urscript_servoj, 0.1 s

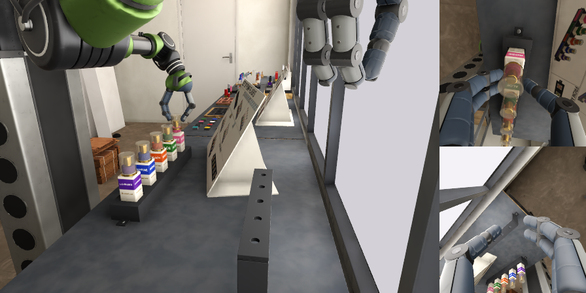R joints 27 22 105 42 -110 125, 549 -379 362, 0 0 -100, -64 -76 0, 33, tips 0 -26 145, 12 25 147, -12 25 146. L joints 79 -42 130 36 -89 103, 155 296 157, -8 -16 -98, 100 -1 -8, 27, tips 0 22 144, 12 -22 146, -12 -23 146. Torso joints 777. Base. Camera 484 -653 377, -18 93 -32, 98 18 -2
servoj([0.4658, 0.3901, 1.8378, 0.7351, -1.9262, 2.1784]) # right
rq_move(187) # right
set_thumb([0.000, -0.026, 0.145]) # right
set_index([0.012, 0.025, 0.147]) # right
set_middle([-0.012, 0.025, 0.146]) # right
servoj([1.3809, -0.7384, 2.2616, 0.6330, -1.5549, 1.7944]) # left
rq_move(200) # left
set_thumb([0.000, 0.022, 0.144]) # left
set_index([0.012, -0.022, 0.146]) # left
set_middle([-0.012, -0.023, 0.146]) # left
set_torso([0.777])
set_base([0.000, 0.000, 0.0000])

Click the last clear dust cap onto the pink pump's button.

rq_move(186) # right
servoj([1.3798, -0.7332, 2.2215, 0.6345, -1.5237, 1.7725]) # left
rq_move(230) # left
set_thumb([0.000, 0.002, 0.136]) # left
set_index([0.012, -0.005, 0.140]) # left
set_middle([-0.012, -0.006, 0.140]) # left
